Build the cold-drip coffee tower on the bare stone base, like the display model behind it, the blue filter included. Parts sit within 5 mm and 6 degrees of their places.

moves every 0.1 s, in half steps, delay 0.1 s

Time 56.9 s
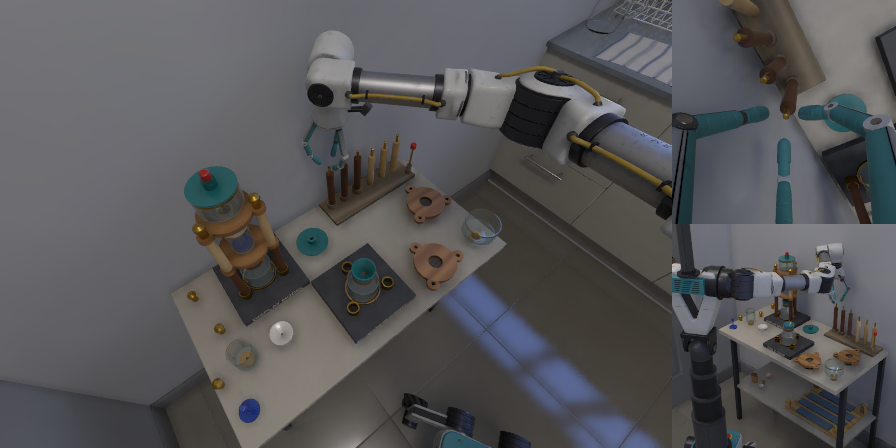C556 R492658407492599509460506408036t500475699i521512699m479512699e581586358

hold
hold
R503496495
hold
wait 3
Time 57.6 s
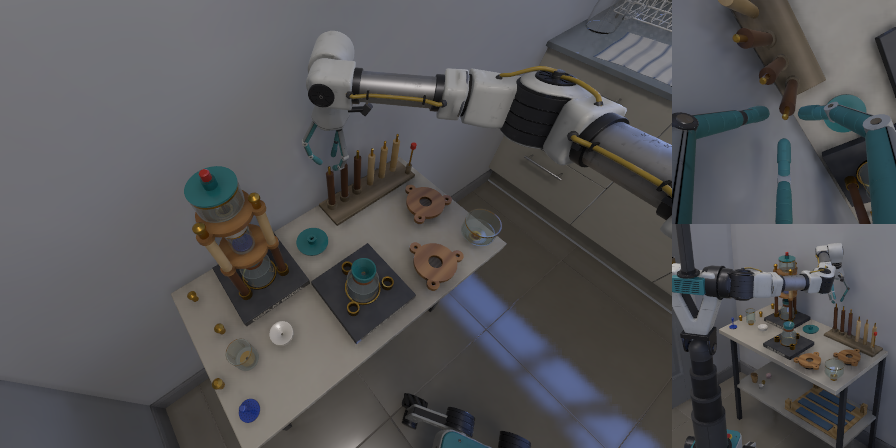C556 R492658406492599509460506408036t500475699i521512699m479512699e582586358

R499506496
R500518498
R497536496
R500552498
R499562496e486520490
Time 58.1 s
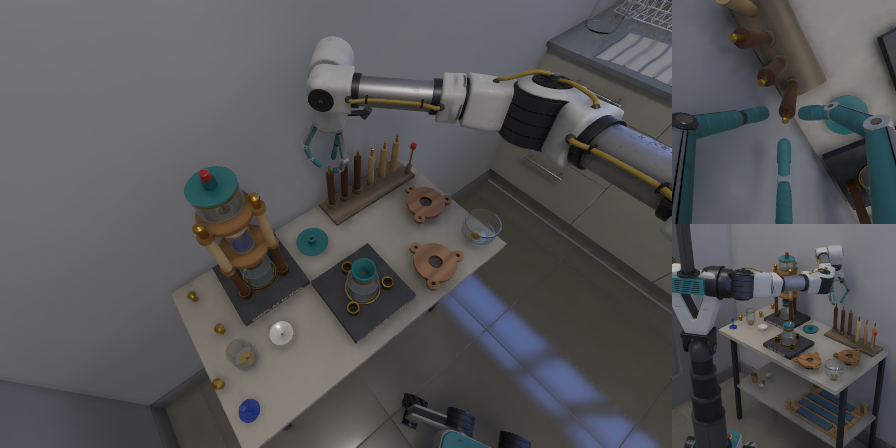C556 R492663407492599509460506408036t500475699i521512699m479512699e581588358

R501566496t500502500i498499500m502499500
R501556496t500508500i493496500m507496500
R501542496t500501500i498499500m501499500
R502524498t500505499i493496498m507496498
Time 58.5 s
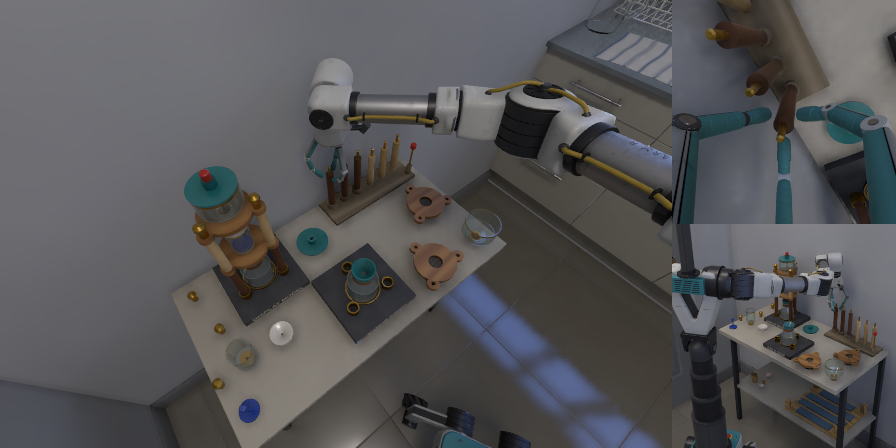C556 R492673406493599509460506408026t500481699i516509699m483510699e580591357

R502512498t500502500i498499500m502499500
Rt500504500i497498500m503498500
Rt500503501i498499501m502499501
Rt500501500i499500500m501500500
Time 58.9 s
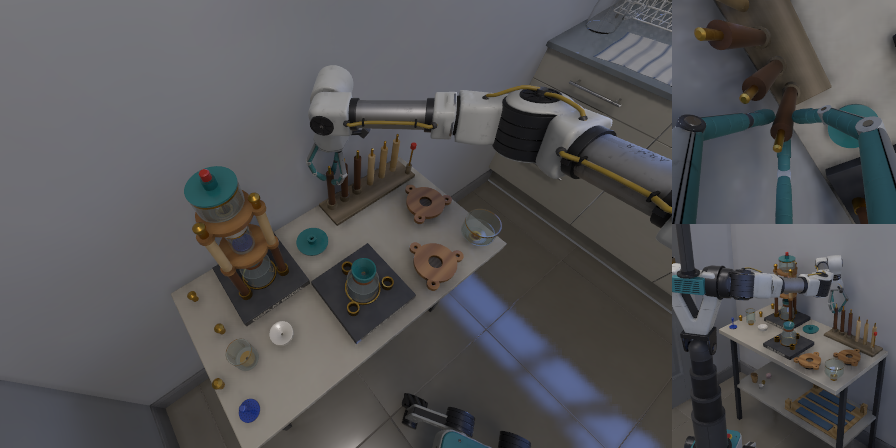C556 R492675407492599509460506408020t500483700i514508700m486508700e579592356

Rt500505498i493496497m507496497
Rt500510496i487492495m513492495
Rt500513495i484490493m516490493
Rt500512496m515491494
hold
R501492496
R501482496
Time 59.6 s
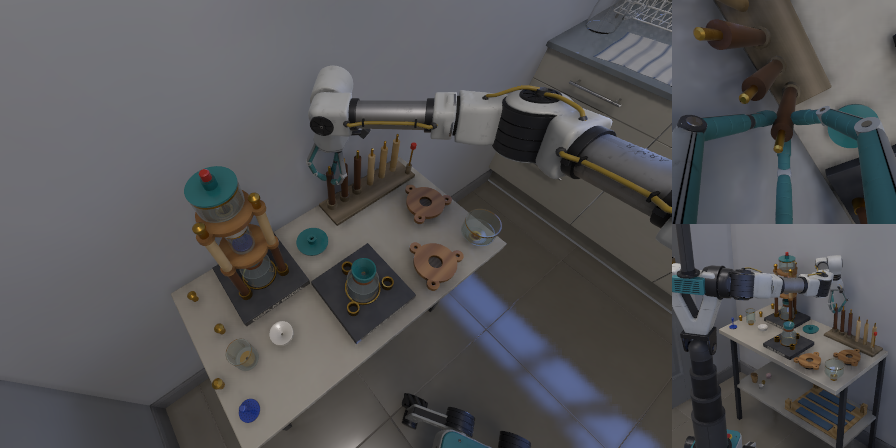C556 R492675407492599509460506408017t500485698i512508698m488507698e579592356

R503468495
R503446493
R504432487
R509430462
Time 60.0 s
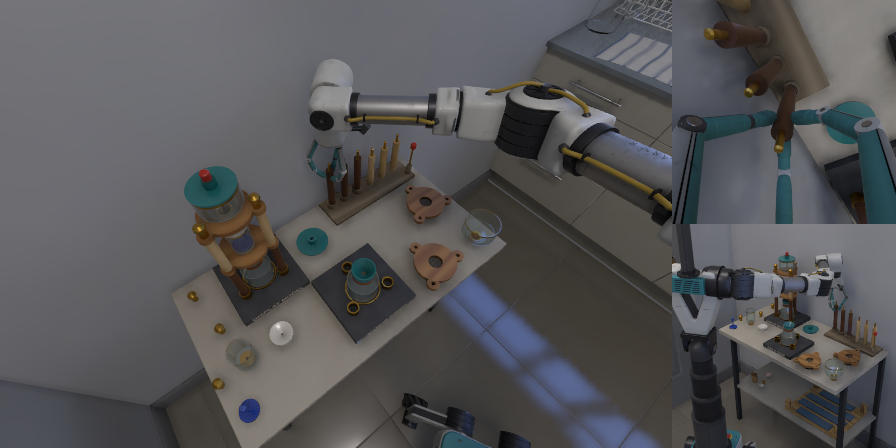C556 R492669406492599509460506408017t500485698i512508699m488507698e581590357

R514438432
R519444401500500498500
R524446382
R525446368e548486516
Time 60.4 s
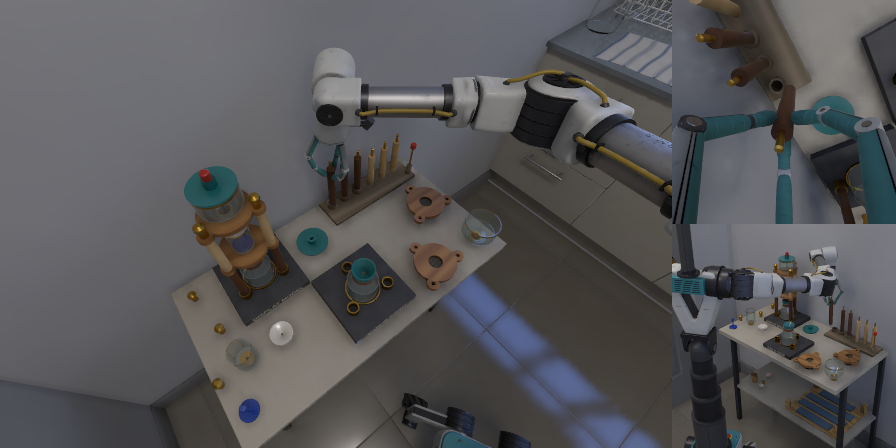C556 R494660394493599510460506408017t500485698i512508699m488507698e588588360

R526446361e545484514
R528446359498500498500
R528446361
R528446361
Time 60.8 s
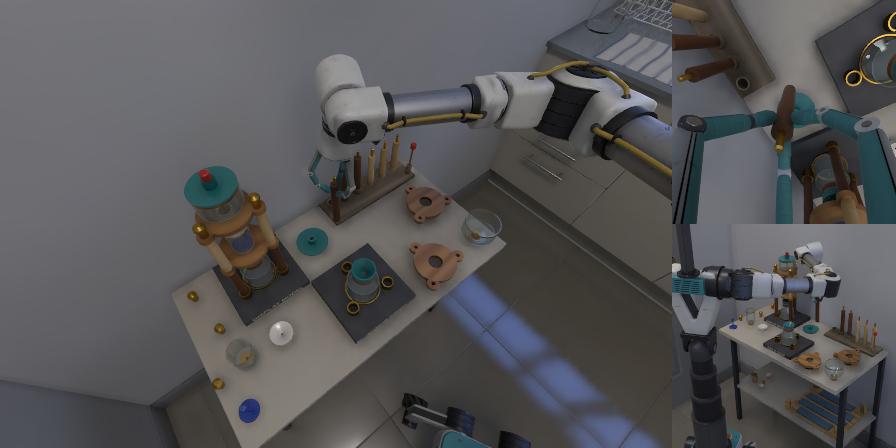C556 R498652373493599510460506408017t500485698i512508699m488507698e595585362

R526446361
R526448361498500498500
R526448361
R526450359
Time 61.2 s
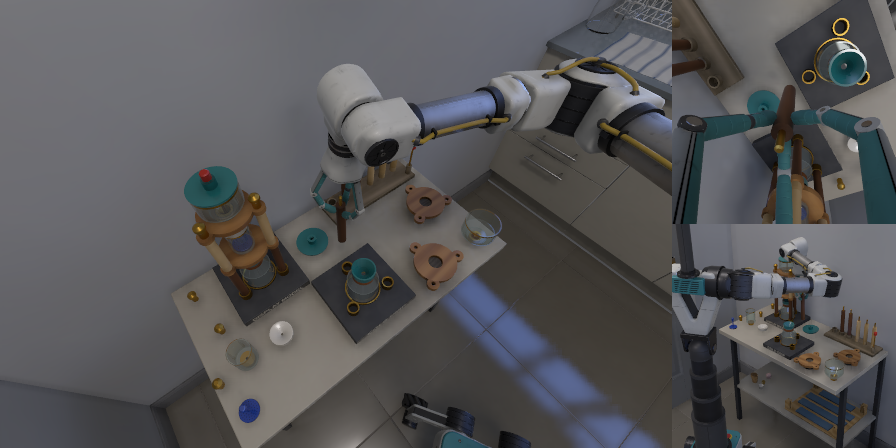C556 R501644352493599509460506408017t500485698i512508699m488507698e596584363

R526456361498500498500e481490497
R527478365
R524504374
R520548397498500498500
